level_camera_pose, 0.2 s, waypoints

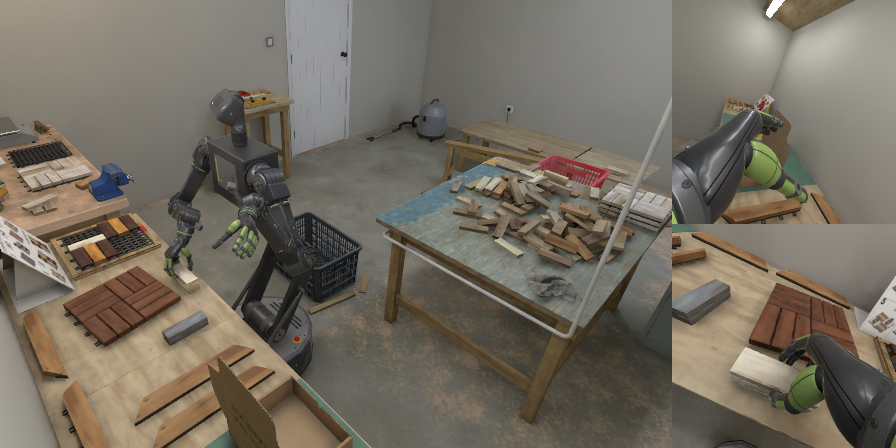R -594 1066 1319, 21 95 -22, -72 0 -69, 48, tips 15 17 124, 24 80 126, 6 79 125, -10 41 66, -21 39 59. L -306 714 993, -53 35 -77, -70 34 63, 96, tips 15 12 123, 21 -106 124, 4 -106 125, -13 -107 122, -28 -104 102. Base. Camera 1126, 1 54 84, 100 -1 0
R352767580521595478428500431048t500500500i500500500m500500500r500500500l500500500 L423678498447535423430534563096t500500500i500500500m500500500r500500500l500500500 B500500500

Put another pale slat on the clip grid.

R352767580521595477428500431052t499496500m500501501r500500499l500499500
